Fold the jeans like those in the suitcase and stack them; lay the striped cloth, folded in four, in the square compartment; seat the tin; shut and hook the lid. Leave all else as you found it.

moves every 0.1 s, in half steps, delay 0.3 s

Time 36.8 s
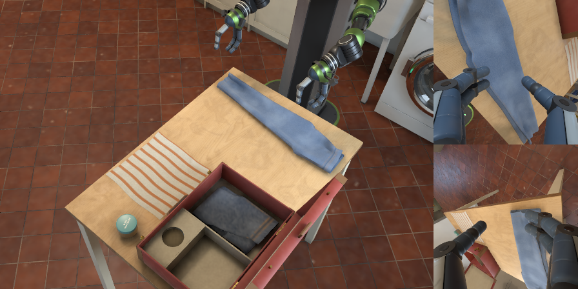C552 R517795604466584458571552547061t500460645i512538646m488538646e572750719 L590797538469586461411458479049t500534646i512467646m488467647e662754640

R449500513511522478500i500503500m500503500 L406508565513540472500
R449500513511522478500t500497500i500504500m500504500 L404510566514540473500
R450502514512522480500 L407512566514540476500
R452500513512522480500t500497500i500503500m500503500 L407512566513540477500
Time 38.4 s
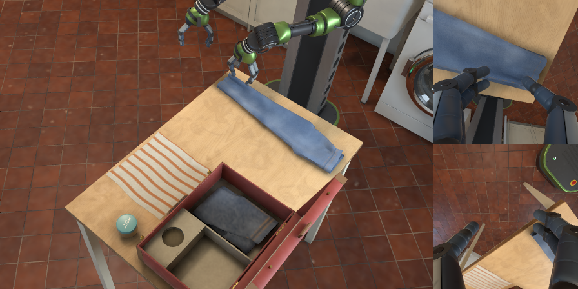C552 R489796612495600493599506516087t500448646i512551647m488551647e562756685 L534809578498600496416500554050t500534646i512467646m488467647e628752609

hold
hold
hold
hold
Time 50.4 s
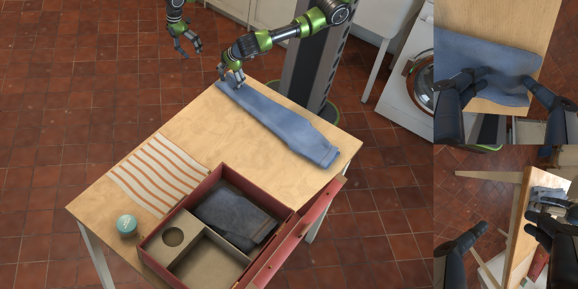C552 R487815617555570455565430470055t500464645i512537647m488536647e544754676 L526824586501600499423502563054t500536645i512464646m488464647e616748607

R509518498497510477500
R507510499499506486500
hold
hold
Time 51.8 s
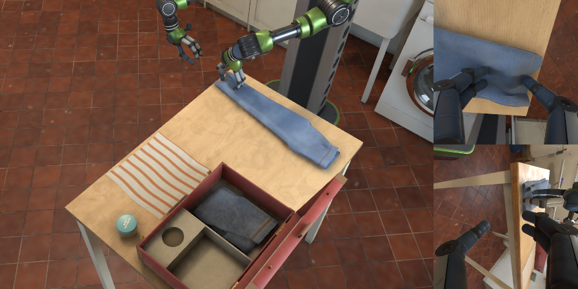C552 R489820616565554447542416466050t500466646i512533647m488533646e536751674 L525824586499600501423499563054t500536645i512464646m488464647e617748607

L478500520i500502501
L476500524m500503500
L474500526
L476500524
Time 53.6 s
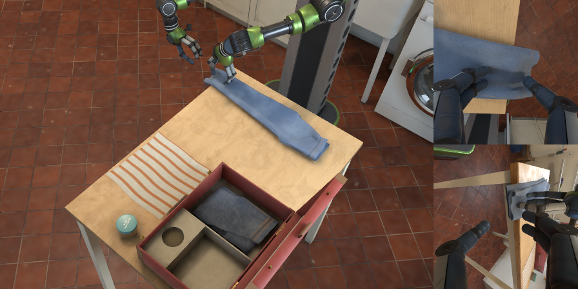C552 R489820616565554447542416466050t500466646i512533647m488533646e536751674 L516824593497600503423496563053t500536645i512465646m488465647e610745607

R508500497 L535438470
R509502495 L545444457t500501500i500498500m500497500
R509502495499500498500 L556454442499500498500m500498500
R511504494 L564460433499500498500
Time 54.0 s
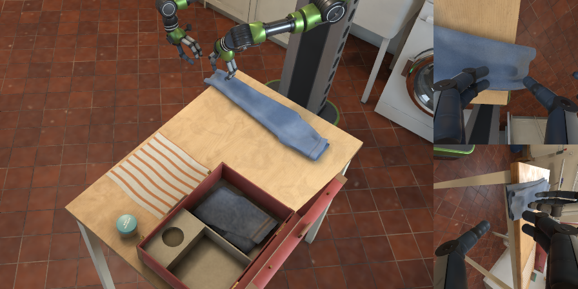C552 R489821616565554447542416466050t500466646i512533647m488533646e536751674 L518816592498600502423497564052t500536645i512466646m488467646e613746608

R512504493498500497500 L574468426
R512504493 L579472419t500501500m500499500
R514504492496500498500 L587480413499500498500
R515506490 L592488406i500499500
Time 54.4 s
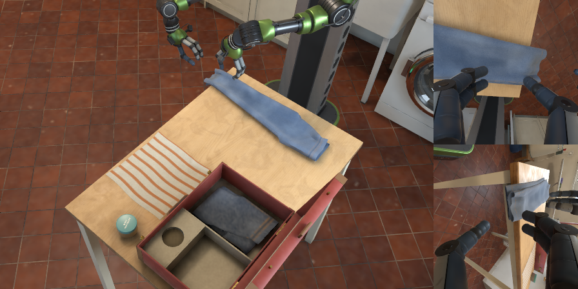C552 R490821615565553447541415466050t500466646i512533647m488533646e536751674 L525808584499600501423498564055t500536645i512465646m488465646e619749607

R518506488498500497500 L596494403
R518508488498500497500 L600498397t500501500i500498500m500499500
R519508485496500495500 L603500395
R519508485496500495500 L604502394t500501500m500498500
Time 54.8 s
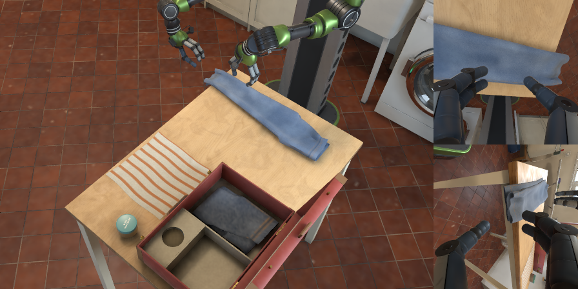C552 R492822614566552446540414467050t500466646i512533647m488533646e537751674 L538804570499600501423499564056t500537645i512464646m488464646e626751605

R520506487496500495500 L604502396t500501500
R520506487496500495500 L604502396t500501500
R520506487 L602502401
R520506487498500497500 L601502402
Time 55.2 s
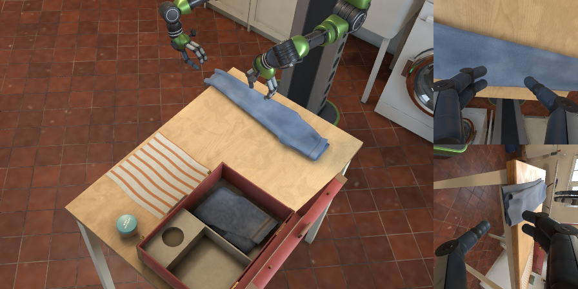C552 R495824611567549445538413469050t500466646i512533647m488533646e537751673 L554804553499600501423499564057t500538645i512463646m488463646e631751601

R520506487498500497500 L597504407
R518506488 L593504411
R515506490 L586506419
R514504492 L580508424
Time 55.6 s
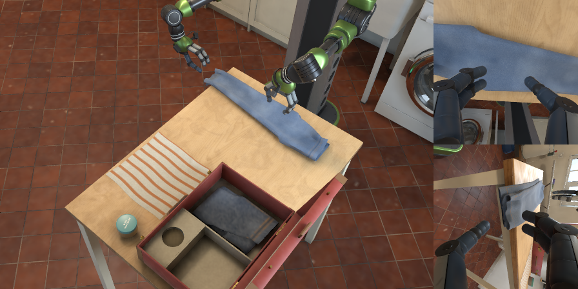C552 R498825609569547444536412470050t500466646i512533647m488533646e537751673 L570805537499600501423499564059t500539645i512463646m488462646e635751596

R512502493 L575514430
R511502494 L570520437
R511502494 L565524443
R509502495 L558526448
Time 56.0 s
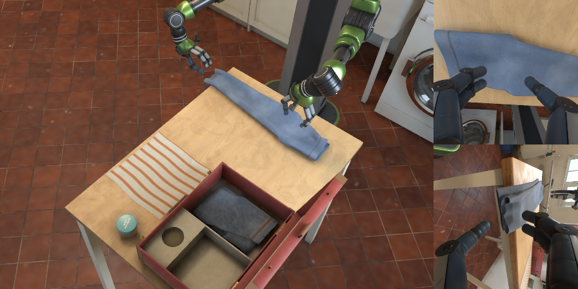C552 R500826607569546444535411471050t500466646i512533647m488533646e538751672 L584806523499600501423499564059t500539645i512463646m488462646e637749589

R509500495 L555526451
R508500497 L549524456
L535516470
L520508484
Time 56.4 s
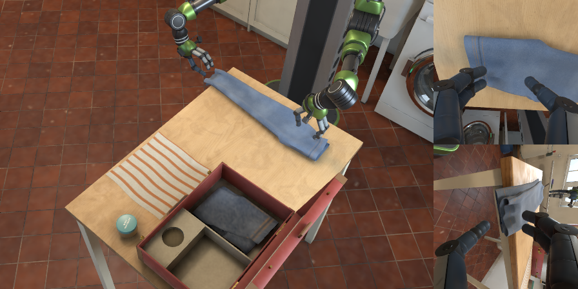C552 R502827606569546444535411471050t500466646i512533647m488533646e538752672 L594810513499600501423499564059t500539645i512463646m488462646e638746582

hold
hold
hold
hold
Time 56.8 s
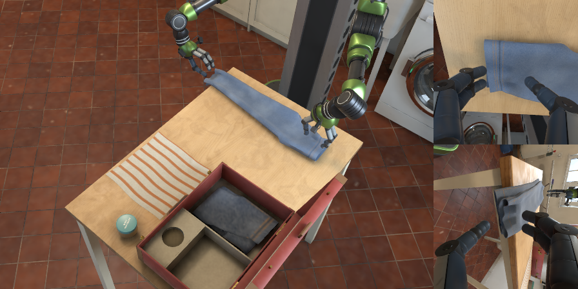C552 R503827605569546444535411471050t500466646i512533647m488533646e539752672 L600813507499600501423499564059t500539645i512463646m488462646e639744577

hold
hold
L501498504
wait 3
R503506498t500497500i500503500m500503500
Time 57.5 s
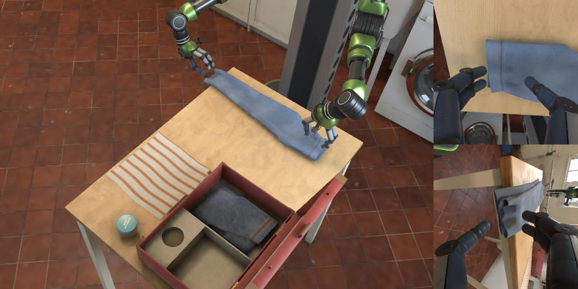C552 R503827605569546444535411471050t500466646i512533647m488533646e539752672 L601813507499600500423499564059t500539645i512463646m488462646e640744577

R505512496498500501500t500496500m500504500
R509516493t500494500i500505500m500506500
R513516490t500497500i500503500m500504500
R518514488t500495500i500506500m500506500
R522510485i500504500m500504500
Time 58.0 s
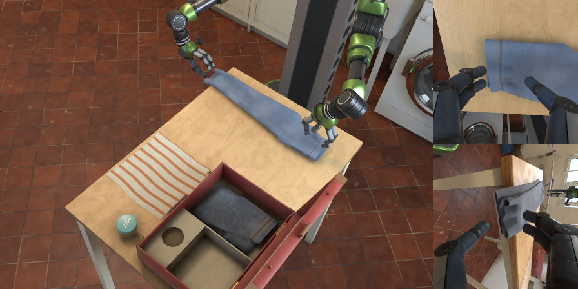C552 R503828605569546444535411471054t500464646i512535647m488535646e539752672 L601813507499600500423499564059t500539645i512463646m488462646e640744578

R529506479t500496500i500505500m500504500
R536502474
R539498472i500502500
R537496473
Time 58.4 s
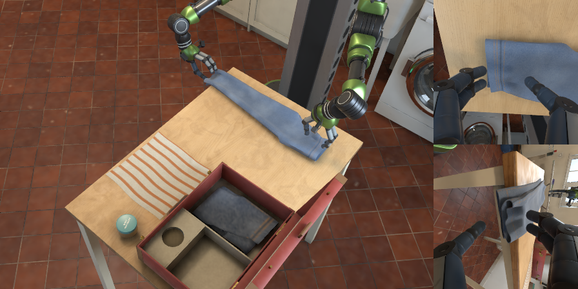C552 R505830603569545444535411472065t500459646i512540647m488541647e539752671 L601813507499600500423499564059t500539645i512463646m488462646e640744578

R531496478
R525498483m500499500
Rt500504499i500497500m500497500
R505496496t500503500
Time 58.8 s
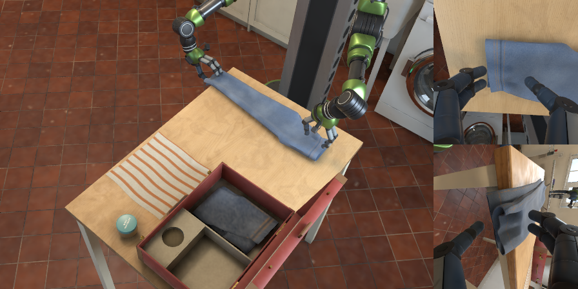C552 R511830598569546444536411471069t500457646i512543647m488542646e542752671 L601813507499600500423499564059t500539645i512463646m488462646e640744578

Rt500504500i500495500m500496500
R500496503t500504500i500497500
R498496504i500497500m500497500
hold
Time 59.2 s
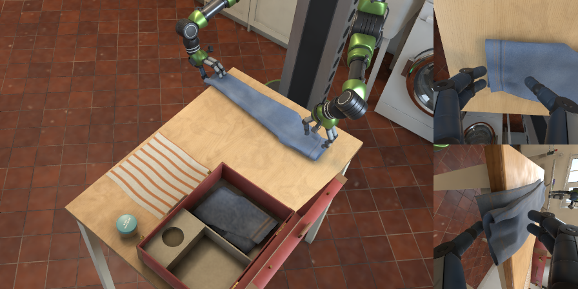C552 R513830596569546444536411471065t500459645i512541647m488541647e543753671 L601813507499600500423499564059t500539645i512463646m488462646e640744578

R498494504t500506499i500494499m500495499
Rt500505500i500495500m500495500
R498496504t500505500i500495500m500495500
R498496504t500504500i500496500m500496500
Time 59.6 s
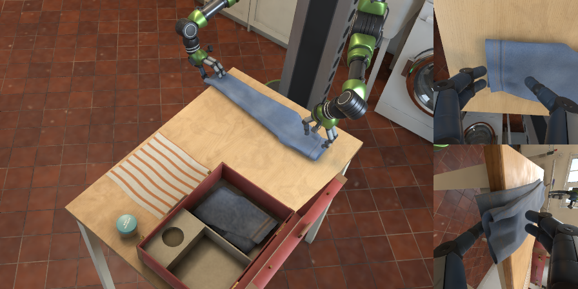C552 R513830596569546444536411471058t500463645i512538647m488537647e543753671 L601813507499600500423499564059t500539645i512463646m488462646e640744578

R498496504t500505500i500495500m500496500
R498494504i500495500m500496500
Rt500504500i500496500m500496500
R498496504t500504500i500496500m500496500
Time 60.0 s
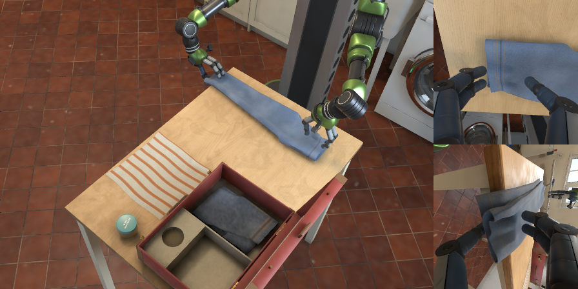C552 R513829596569546444536411471047t500468645i512532646m488532646e543753671 L601813507499600500423499564059t500539645i512463646m488462646e640744578

R498496504t500504500i500496500m500496500
R498496504t500504500i500496500m500496500
R498496504t500504500i500496500m500496500
R498496504t500504500i500496500m500492500
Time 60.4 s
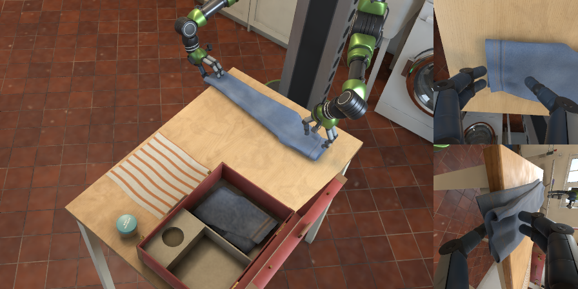C552 R512829597569546444536411471037t500473645i512527646m488527646e543753671 L601813507499600500423499564059t500539645i512463646m488462646e640744578

R498496504t500504500i500496500m500496500
R498494504t500504500i500492500m500493500
Rt500504500i500496500m500496500
R500496503t500504500i500496500m500496500
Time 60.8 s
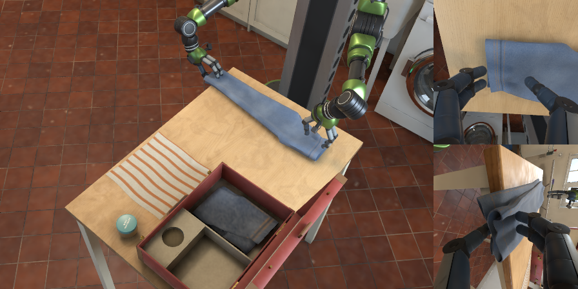C552 R512828597569546444536411471027t500478645i512522646m488522646e543753672 L601813507499600500423499564059t500539645i512463646m488462646e640744578

Rt500504500i500496500m500496500
R500498503t500504499i500497499m500497499
Rt500508497i500493498m500493498
Rt500512495i500490497m500490497
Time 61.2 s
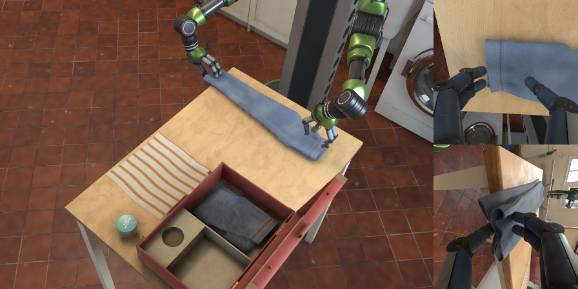C552 R512828598569546444536411471017t500483645i512517646m488516646e543753672 L601813507499600500423499564059t500539645i512463646m488462646e640744578

Rm500492497
Ri500493498m500494498
Rt500506498m500494498
hold
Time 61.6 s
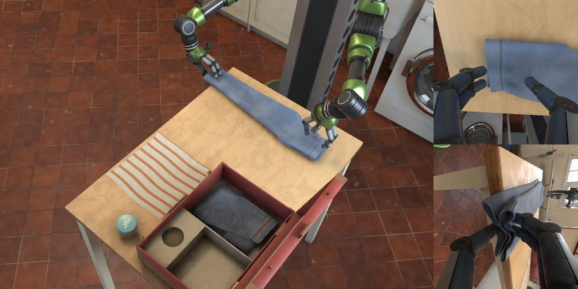C552 R511828598569546444536411471003t500491643i512511645m488510645e543753672 L601813507499600500423499564059t500539645i512463646m488462646e640744578

Ri500493498
Rm500494498
Rt500507497m500493498
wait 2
R504484499506500508500i500492497
R508472497512500516500
R511462494517500522500
R514458492520502525500
R517456489521502527500
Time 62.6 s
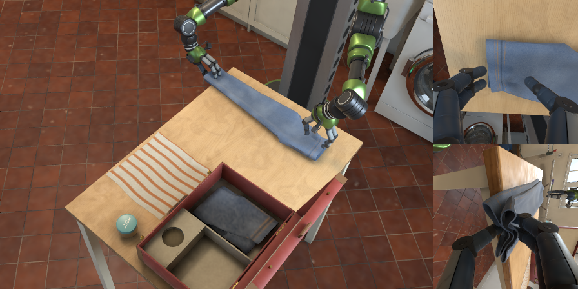C552 R511827598569546444536411471000t500492643i512509646m488509645e544753672 L601813507499600500423499564059t500539645i512463646m488462646e640744578

R520456487522500528500
R522458485527500530500
R523460481528500532500
R530460476529500533500
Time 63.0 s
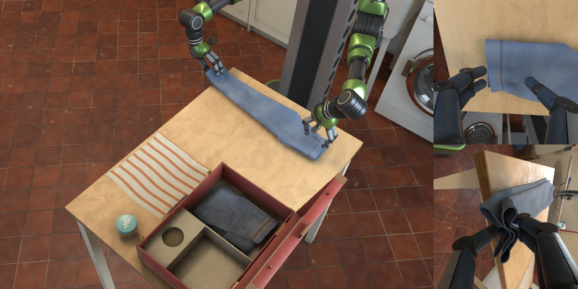C552 R513821596561561449547420462000t500492643i512508645m488508645e550754674 L601813507499600500423499564059t500539645i512463646m488462646e640744578

R534462473529500536500
R541462468530500538500
R545464464531500539500
R548470461531500539500
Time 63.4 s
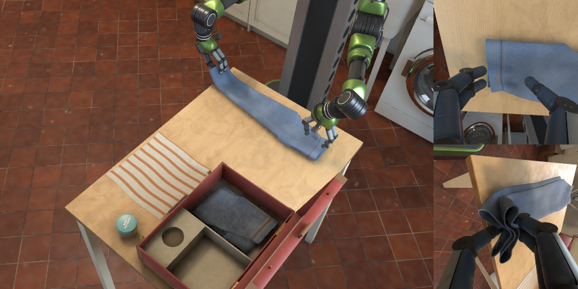C552 R516816594549577460559437450000t500492643i512508645m488508645e554755675 L601813507499600500423499564059t500539645i512463646m488462646e640744578

R550478460531500539500
R552488459531498539500
R552496459531498539500
R552504459530498538500t500508497
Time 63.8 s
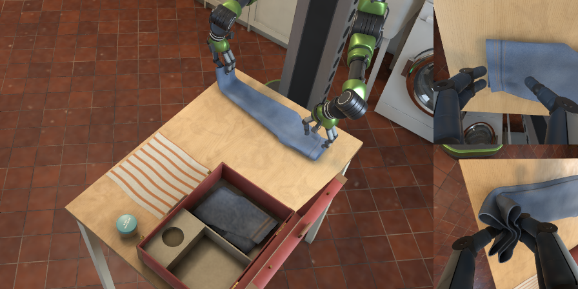C552 R523810588531592475570460441000t500492643i512508645m488508645e555754670 L601813507499600500423499564059t500539645i512463646m488462646e640744578

R550510460529498536500
R547514463526498533500m500494497
R545516464527496530500m500493497
R542518466525496528500
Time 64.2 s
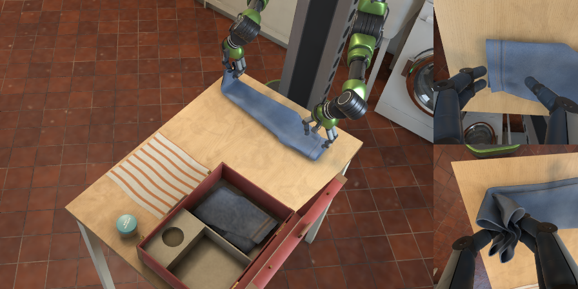C552 R530810582510599492577487437000t500492643i512508645m488508645e557752660 L601813507499600500423499564059t500539645i512463646m488462646e640744578

R540522470522496528500
R537528473521496527500
R534530475519496523500
R523522484512498516500
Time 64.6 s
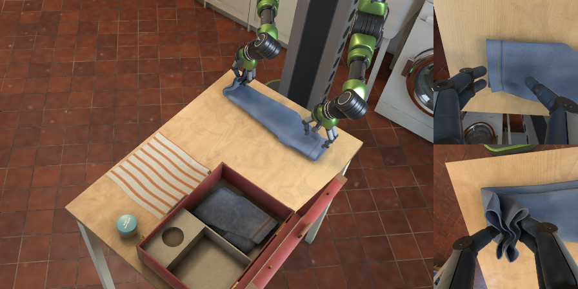C552 R537812576492599507578510438000t500492643i512508645m488508645e561747647 L601813507499600500423499564059t500539645i512463646m488462646e640744578

hold
hold
hold
R500498503500500500500
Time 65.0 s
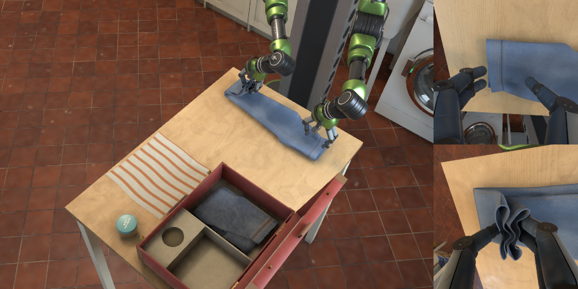C552 R542817571479596518577528442000t500492643i512508645m488508645e565740633 L601813507499600500423499564059t500539645i512463646m488462646e640744578

hold
hold
hold
R503498500499500498500t500507497i500494498m500495498
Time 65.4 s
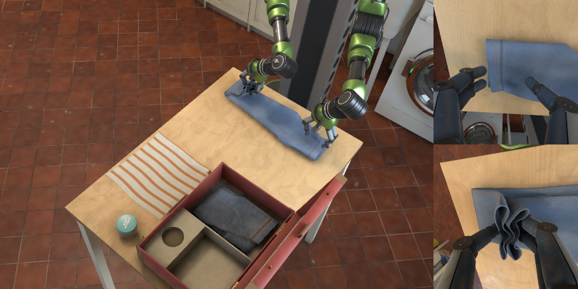C552 R543818571478596519576529442000t500492643i512508645m488508645e565739632 L601813507499600500423499564059t500539645i512463646m488462646e640744578

R504498499498498497500t500501500i500500499m500500499
R506498498496498495500t500493502i500506501m500507501
R506498498493500495500t500491502i500507501 L500498503
R506496498493500495500t500486501i500512501m500512501
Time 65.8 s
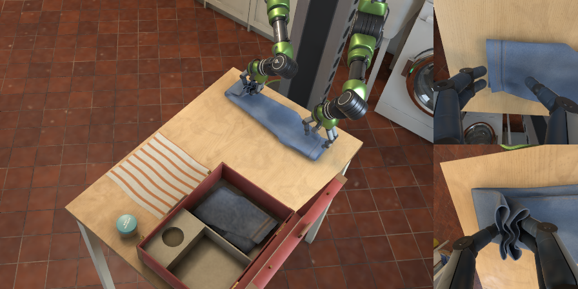C552 R543818571478596519576529442000t500492643i512508645m488508645e566739632 L601813507499600500423499564059t500539645i512463646m488462646e640744578

R506496498495500494500t500493501i500506501m500505501
R506498498495500494500t500493500i500507500m500508500
R508498497495500494500
R508498497495500494500t500494500i500506500m500507500
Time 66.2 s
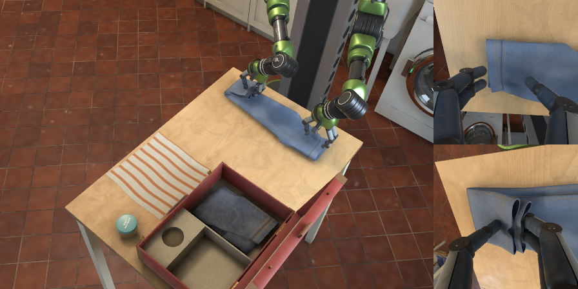C552 R544817570480597516577526442016t500483645i512516646m488516646e565740633 L601813507499600500423499564059t500539645i512463646m488462646e640744578

R508496497495500494500t500496500m500504500
R506496498494500492500t500494500i500506500m500506500
R506496498494500492500t500496500m500504500
R506498498495500494500t500494500i500506500m500506500
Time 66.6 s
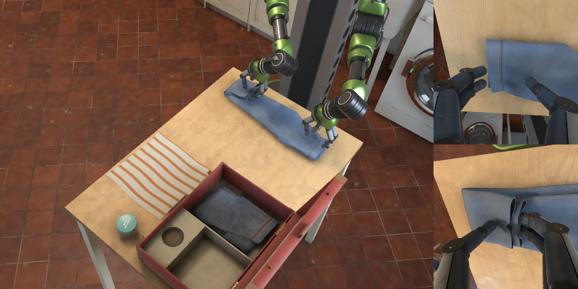C552 R545817569483598514578522441030t500476645i512523647m488523646e565740634 L601813507499600500423499564059t500539645i512463646m488462646e640744578

R508498497495500494500t500496500m500504500
R506498498495500494500t500494500i500506500m500506500
R506498498495500494500t500496500m500504500
R506498498495500494500t500494500i500506500m500506500
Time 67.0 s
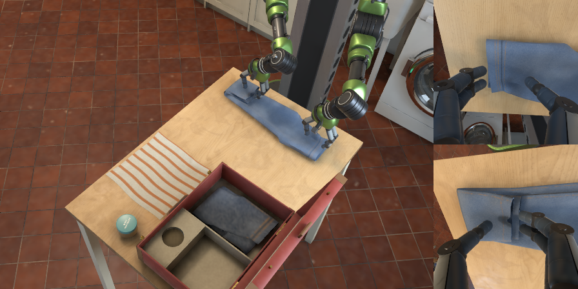C552 R546817568487599511579517441042t500470645i512529647m488529646e565741635 L601813507499600500423499564059t500539645i512463646m488462646e640744578

R508496497495500494500t500496500m500504500
R508492497493500491500t500496500i500504500m500504500
R509486495488500489500i500503500
R508474497486500486500
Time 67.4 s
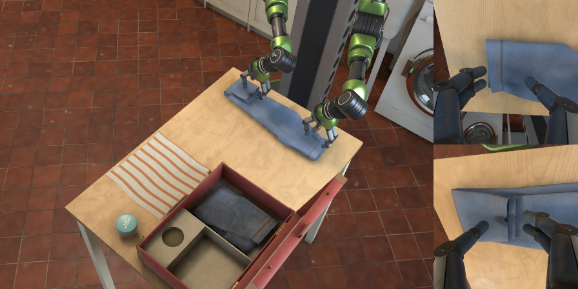C552 R548817567490599508579513440054t500464645i512535647m488535646e565742636 L601813507499600500423499564059t500539645i512463646m488462646e640744578

R506464498486500483500
R500452503485500481500
R490446510484500480500
R475442523483500478500
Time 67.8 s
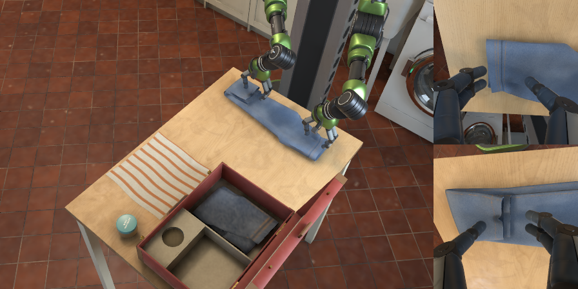C552 R549815566496600503580505440061t500460645i512538647m488538646e564743639 L601813507499600500423499564059t500539645i512463646m488462646e640744578

R456444538483502478500t500499500i500501500m500502500
R434454552483504478500
R416464567484504480500t500497500i500503500m500503500
R401476579485504481500
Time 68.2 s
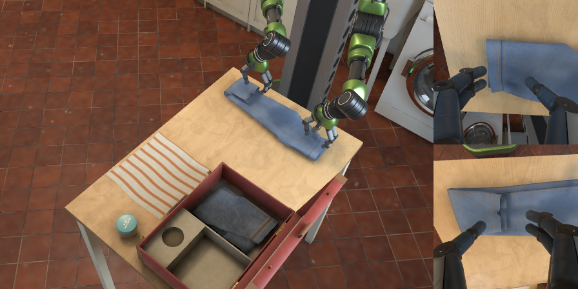C552 R548807567507600494580491440062t500460645i512539647m488539646e562747646 L601813507499600500423499564059t500539645i512463646m488462646e640744578

R394486585488502484500t500496500i500504500m500504500
R391494587489502486500
R389500589489502486500t500496500i500504500m500504500
R392504586492502486500
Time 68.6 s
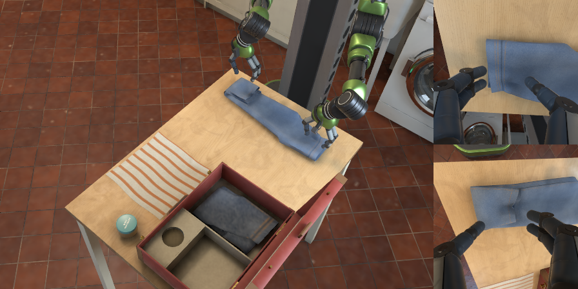C552 R537801576518597485576476440066t500458645i512541647m488541646e557752658 L601813507499600500423499564059t500539645i512463646m488462646e640744578

R397508582491502489500t500496500i500504500m500504500
R411510571493502491500
R426510561494502492500
R445508546495500494500
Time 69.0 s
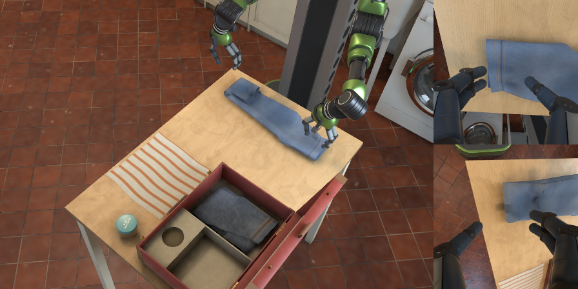C552 R519800589527594478573466441074t500454645i512545647m488545646e554754668 L601813507499600500423499564059t500539645i512463646m488462646e640744578

R461506534i500501500
hold
R490500510
hold
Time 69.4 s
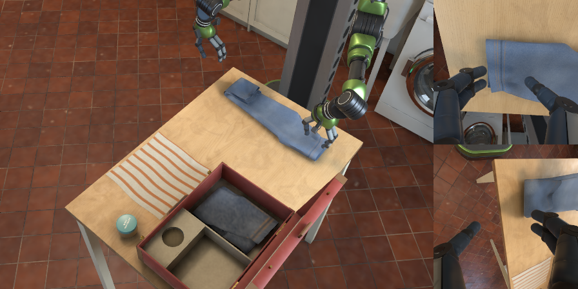C552 R506802599531591475571460442079t500451645i512547647m488548646e553754672 L601813507499600500423499564059t500539645i512463646m488462646e640744578

hold
hold
L503502500t500501500i500499500
L504508499501498502500t500502500i500498500m500498500
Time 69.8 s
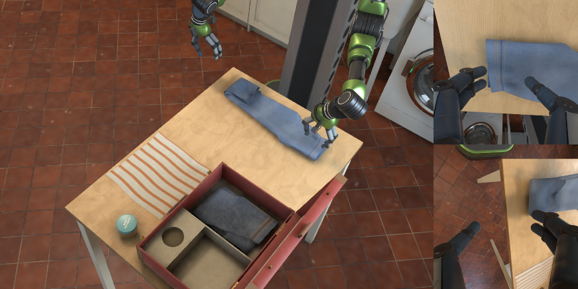C552 R503802602532591474571459443079t500451645i512548647m488548646e552754673 L601813507499600500423499564059t500539645i512463646m488462646e640744578

R501500502 L508516497502498503500
L509522495t500502500i500498500
L509530495504500505500
L506534495
L505536496502500503500
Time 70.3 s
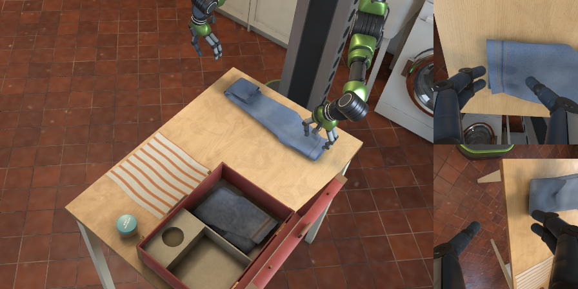C552 R503803602532591474571459442079t500451645i512548647m488548646e552754673 L601815506498600501422498563062t500540645i512461646m488461646e640744577

L503534500
L501526502501500502500
L501520502
hold
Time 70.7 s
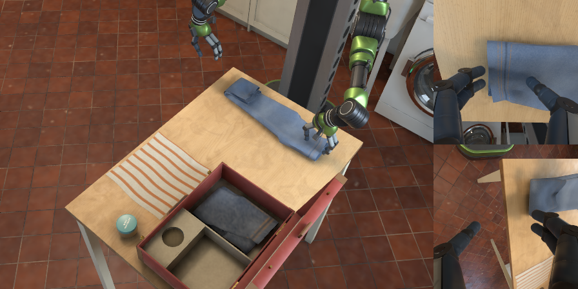C552 R504803601532591474571459442079t500451645i512548647m488548646e552754673 L602821505497600503422495563063t500541645i512461646m488461646e640742574

hold
hold
hold
L500498503
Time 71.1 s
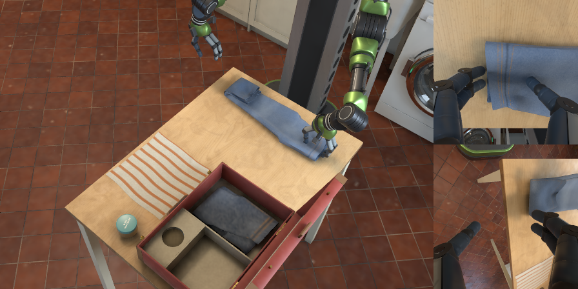C552 R504803602532591474571459442079t500451645i512548647m488548646e552755673 L602824505496600504423495563063t500541645i512461646m488461646e639740571

L500500503
hold
L500502503
L500502503
hold
L501502502
L501502502
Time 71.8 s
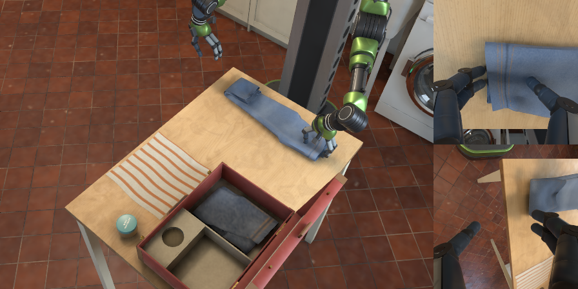C552 R504803602532591474571459442079t500451645i512548647m488548646e552755673 L602825505496600504423495563063t500541645i512461646m488461646e639740571

hold
Li500499501
Lm500499501
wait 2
L501502504t500498500i500501500m500501500
L499502506t500494500i500505500m500505500
